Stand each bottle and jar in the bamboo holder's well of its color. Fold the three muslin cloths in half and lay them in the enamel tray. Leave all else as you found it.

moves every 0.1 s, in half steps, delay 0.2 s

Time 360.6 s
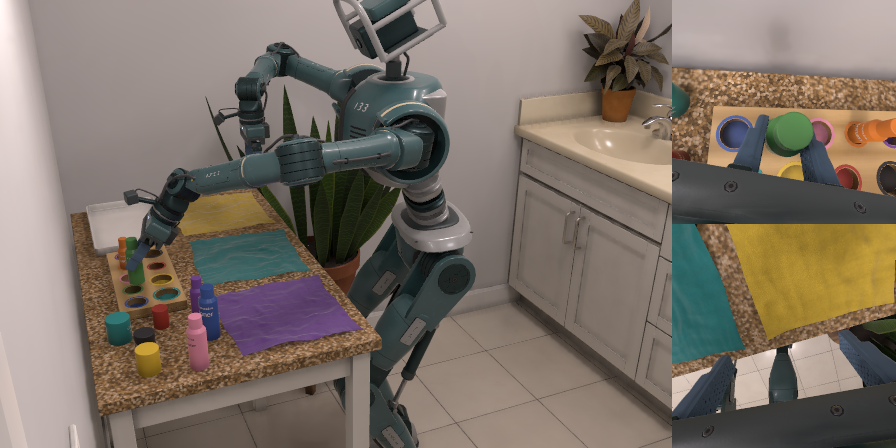C524 R442661700500600500471500596110e456601773 L384677592440579489482500598033e481610564

hold
hold
L500498500
hold
hold
hold
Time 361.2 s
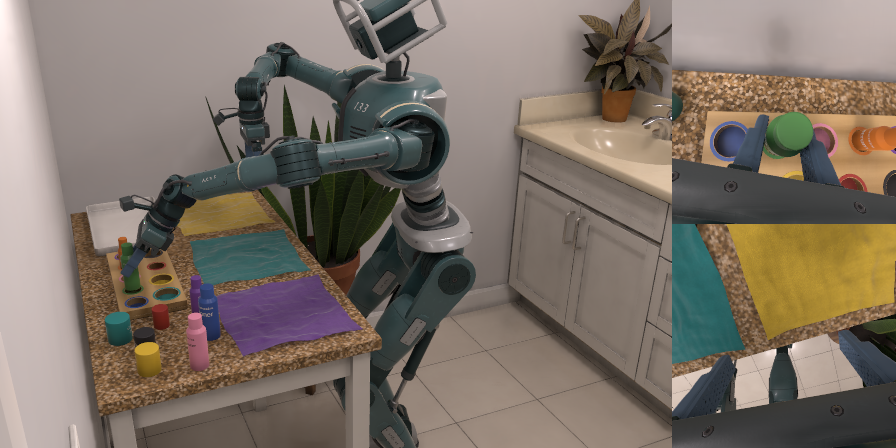C524 R442661700500600500471500596110e456602774 L383680592439579489482500598033e479611566

L500502500
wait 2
L500502500
hold
L500504500
hold
L501504502
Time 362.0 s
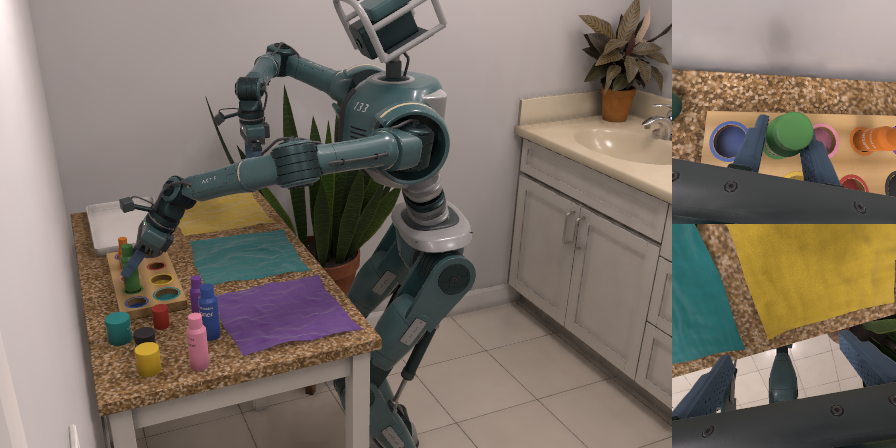C524 R442661700500600500471500596110e456602774 L383681592439579489482500598033e479611566

hold
L500504500
L500504500
L500506500
L500506500
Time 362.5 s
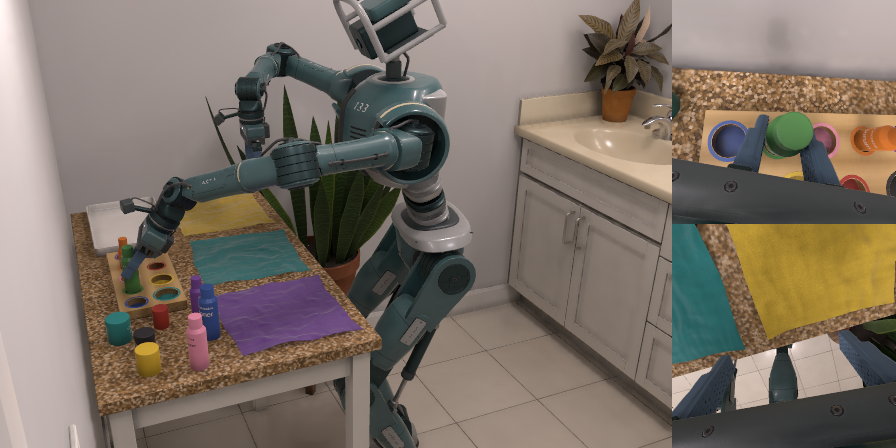C524 R442661700500600500471500596110e456602774 L383682592439579489482500598033e479612566

L500506500
L500506500
L500506500
L500506500
L500506500
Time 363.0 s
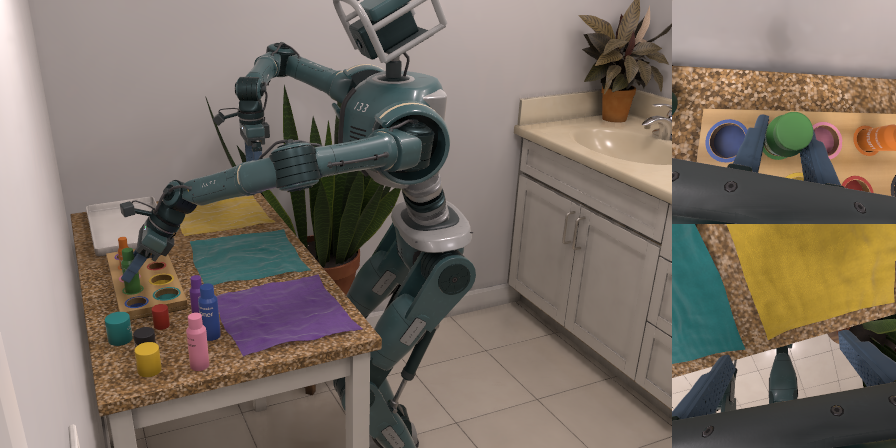C524 R442661700500600500471500596110e456602774 L383683592439579489482500598033e479613566

L500504500
L500504500
hold
L500502500
L500502500
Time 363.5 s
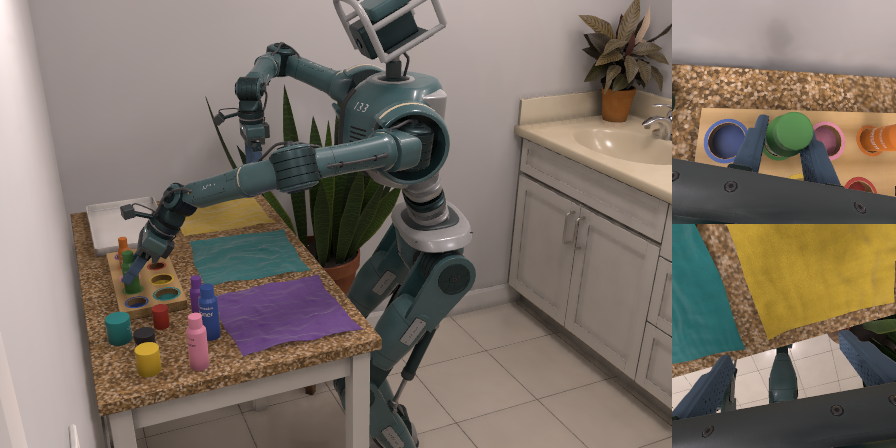C524 R442661700500600500471500596110e456602774 L382685592439579489482500598033e479614566

hold
hold
L500504500500500500509
hold
L500502500
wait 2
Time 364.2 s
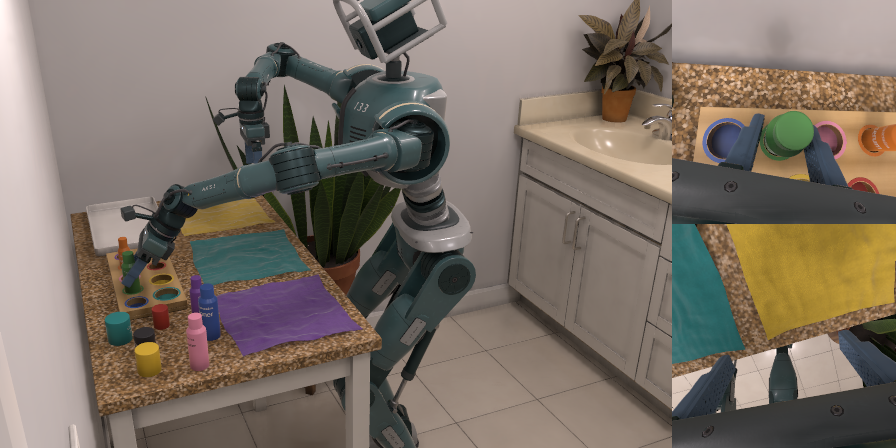C524 R442661700500600500471500596110e456602774 L382686592439579489482500598042e479614566

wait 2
L503496501
L504492500
L509484501
L514478503
L518472504
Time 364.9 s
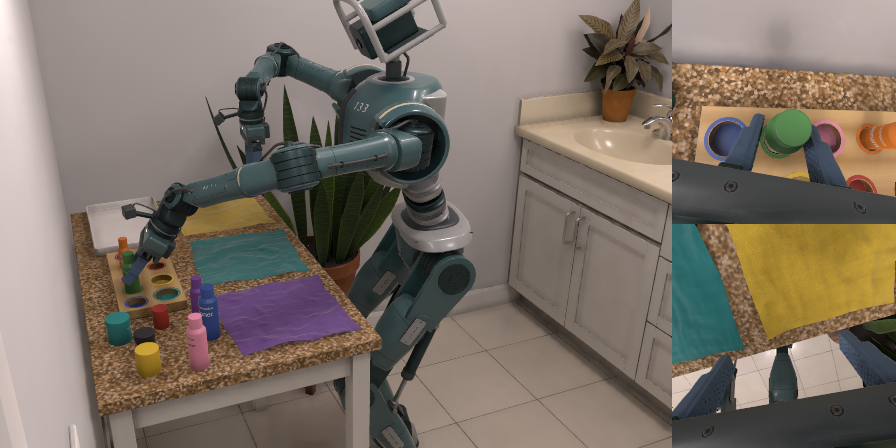C524 R442661700500600500471500596110e456602774 L383684592439579489482500598042e479614566

L523466504
L527460505
L532456505e522468483
L537456503
L544458498500498500500
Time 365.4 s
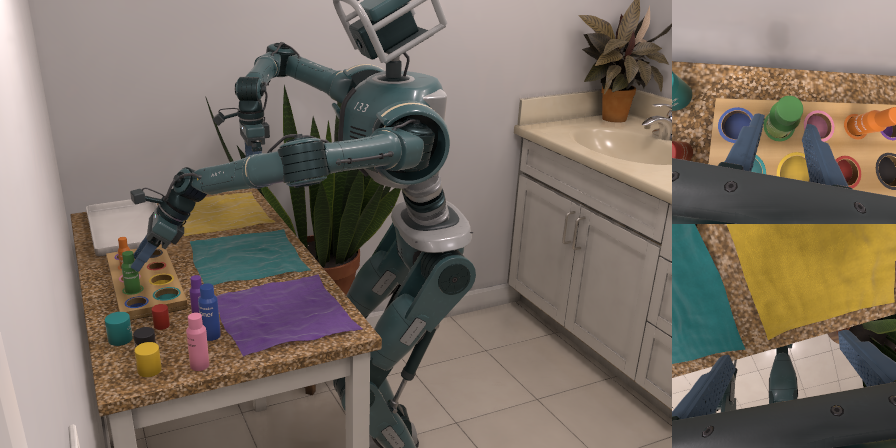C524 R442661700500600500471500596110e456602774 L389675593439579489482500598042e483609562

L554468490500496500500
L563480480500496500503
L567492475501494497500
L570498471501494497503e555496464
L570504469500494500500e558498466
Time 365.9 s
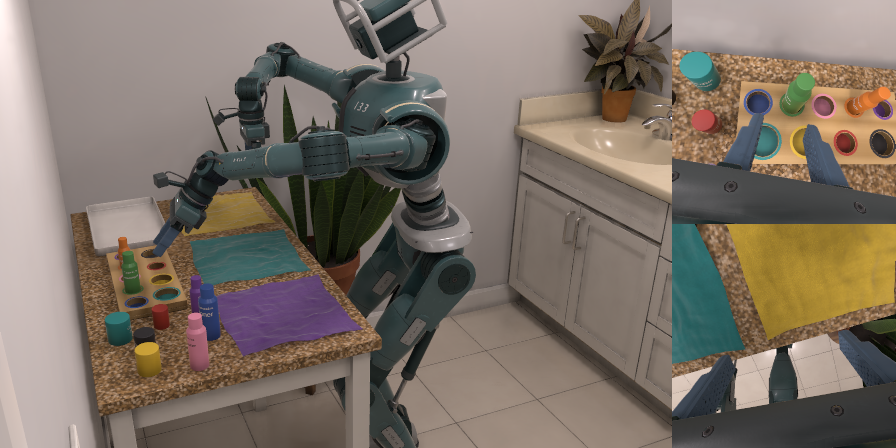C524 R442661700500600500471500596110e456602774 L403667590439579487480500598045e493603554

L572506469500494500500
L571510467500494500500
L568514466500494500500
L563520463499494498500
L553526465499496498503
